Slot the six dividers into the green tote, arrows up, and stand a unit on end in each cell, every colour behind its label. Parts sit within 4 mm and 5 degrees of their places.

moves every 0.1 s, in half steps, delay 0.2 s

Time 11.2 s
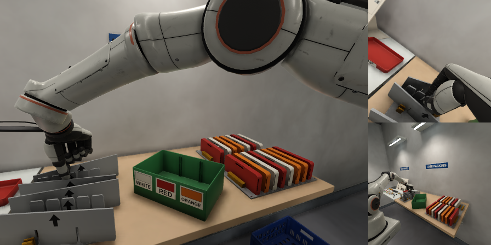C514 R408575378497600507464493593000t521554676i524574678m509562604r486557592l470556583e520485309

R504422501i503485494m500500495r500500496l501501496
R510406500m500500496r500500496
R522400502500496500500t501514496m500500496r500501496l500501497
R538402502500492500500m500500496r500501496l500501497
R558416506500490500500m500500496r499501496l500501497
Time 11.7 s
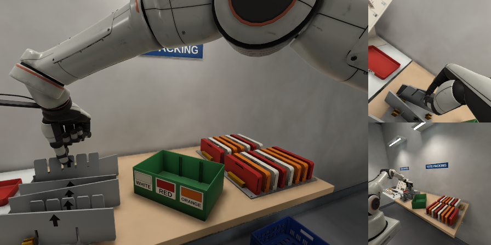C514 R409558378497600507464492593000t522556675i524575678m509561596r486557586l470557577e523479308

R574426506500488498500m500501496r499501497l500501497
R586444506500486498500
R592456507500484498500t502514495m500502498r500502498l500501498
R600466509498484498500
R600472509498484498500
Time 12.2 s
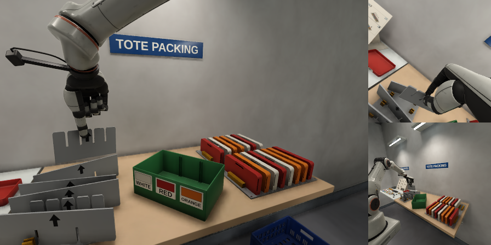C514 R427539379496600508453491588000t522556676i524575678m509562590r486559581l469559573e539456305

R602480509500484498500r499502499
R604486509500482498500
R602490509500482498500
R602494509500484498500
R604496507498484498500
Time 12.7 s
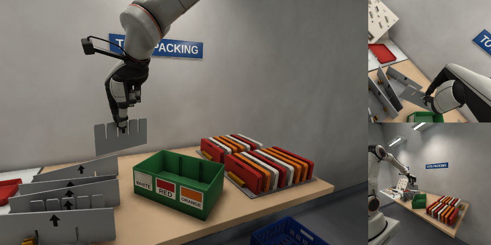C514 R455533382495600508439491579000t522556676i524575678m509564589r485561579l469560572e562439301

R604498507498482498500
R598502508500482498500
R590506509500486498500
R584508508498486498500
R580514507499486496500
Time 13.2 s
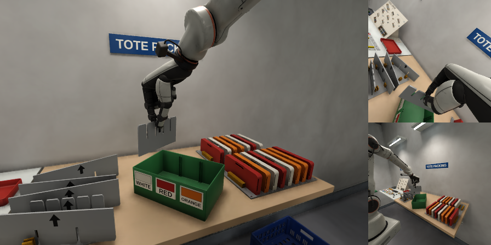C514 R482534384494599509427490568000t522556676i524575678m509564589r485561579l469560572e580432294

R580520507500486498500
R572532506500488498500
R562544504500488498500
R538548502
R518544501
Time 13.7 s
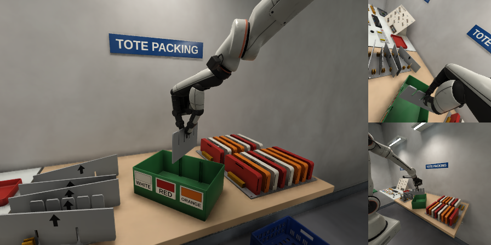C514 R503540386494599508419490558000t522556676i524575678m509564589r485561579l469560572e588430291

R506530499
hold
hold
hold
hold
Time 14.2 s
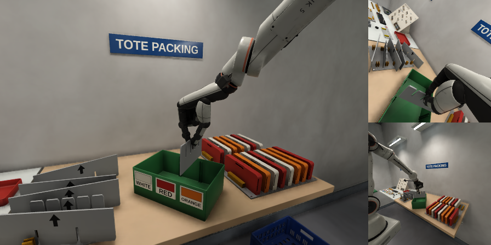C514 R506548386494600508418491556000t522556676i524575678m509564589r485561579l469560572e587431294

R500498498
R498500498
Rt503514495
hold
hold
R501502496
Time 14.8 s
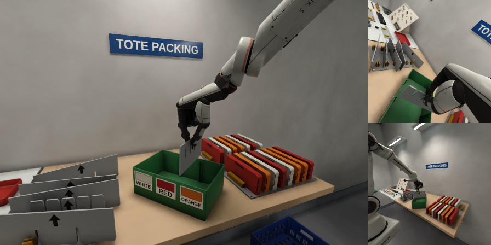C514 R506548386495600508418491556000t522556676i524575678m509564589r485561579l469560572e587431294

R499508492502502498500
R500510490
R501508492502502498500
R501502496502502500500
R500500498
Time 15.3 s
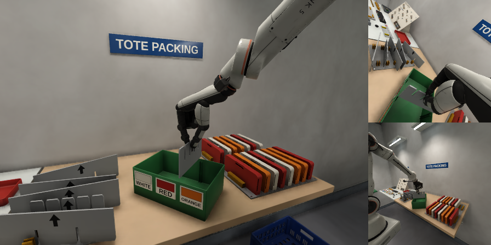C514 R506550385496599509418491557000t522556676i525575678m509564589r485561579l469560572e587431294

R500504498
R500510498
R501510496502500498500
R499506494
R501502494500500500500
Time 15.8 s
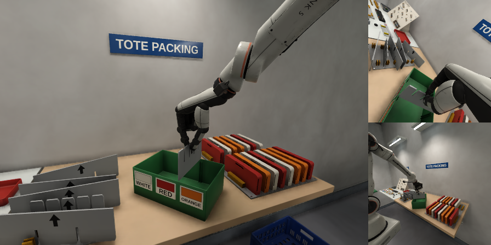C514 R505551384496599510419491558000t522556676i525575678m509564589r485561579l469560572e586431294

R502502498498500502500
R503502505495500503500
R505504507493500505500
R505502507493500503500
R505500505496500501500
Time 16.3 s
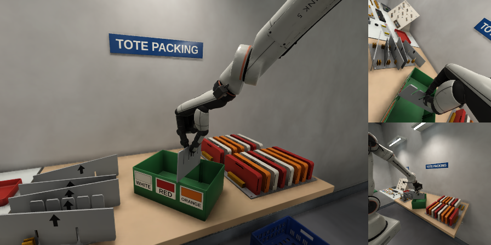C514 R505553384495599509419491558000t522556676i525575678m509564589r485561579l469560572e586431295

hold
hold
hold
R500488498
R502478498502500500500
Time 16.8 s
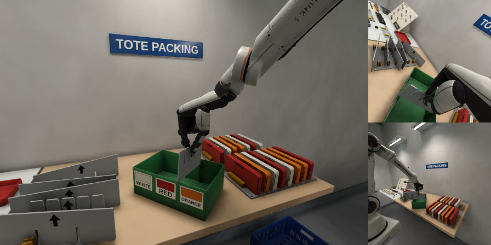C514 R506554385493600505419492558000t522556676i525575678m509564589r485561579l469560572e585432297

R502478498507500497500
R501484496511500494500
R499488494513500492500
R501492494513500492500
R501494496509500495500
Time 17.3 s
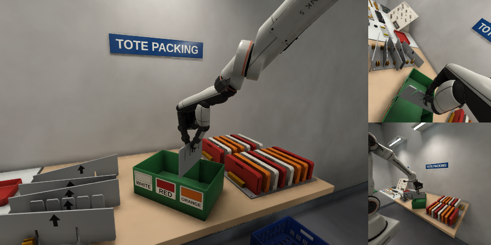C514 R506550385496599510419491558000t522556676i525575678m509564589r485561579l469560572e587431293

Rt504514495
hold
hold
hold
R502504500498502502500
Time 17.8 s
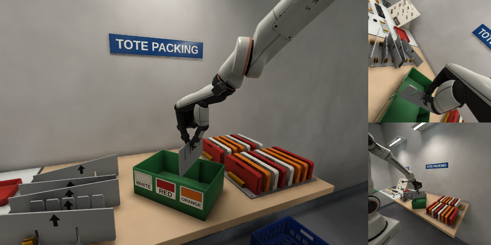C514 R506549384499599516419490557000t522556676i525575678m509564589r485561579l469560572e588430291

R502510502495502503500
R502514500
R500514498
R499508496
R499504494502500500500
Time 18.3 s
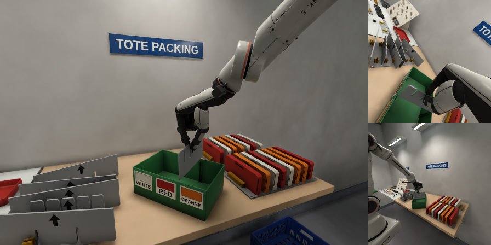C514 R506552385498599514419490558000t522556676i525575678m509564589r485561579l469560572e587431293

hold
R500502498498500502500
R504502503493500503500
R507504505491502505500
R507500507
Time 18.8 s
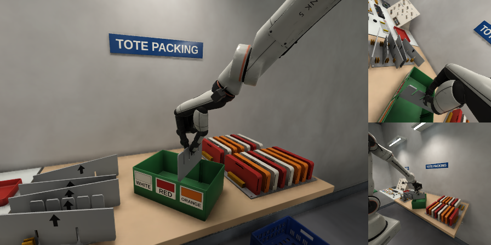C514 R505553384497599513419490558000t522556676i525575678m509564589r485561579l469560572e586431293

R505500507498500502500
R502498502
hold
hold
hold
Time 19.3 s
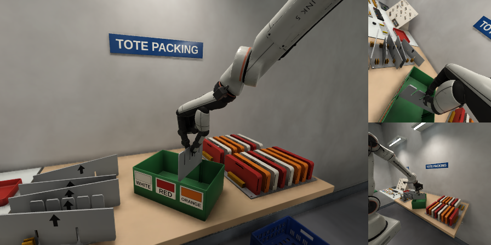C514 R506554385496599510420491559000t522556676i525575678m509564589r485561579l469560572e585431295

R502496498
R501496496500498500500
R501500496
R502504498
R502508498
R502508500
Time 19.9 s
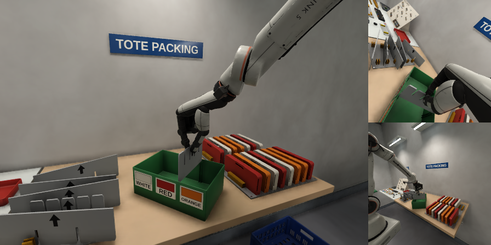C514 R506554385496599510419491558000t522556676i525575678m509564589r485561579l469560572e586431295

hold
R502500498
hold
hold
R500520500
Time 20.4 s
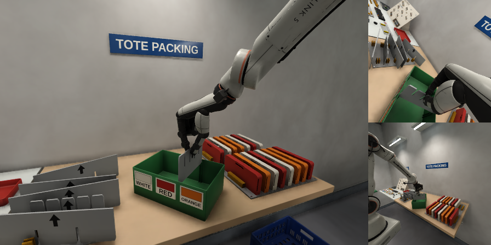C514 R506555385496599510419491558000t522556676i525575678m509564589r485561579l469560572e585431296

R500542500
R502552500
R502550500
R502550498
R502548498
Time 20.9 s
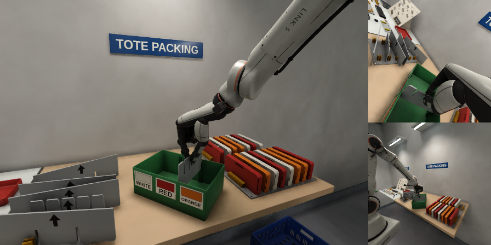C514 R506562385496599509419491558000t522556676i525575678m509564589r485561579l469560572e582433301

R502534500
R502520500
R502512500
R502512498
R500506500
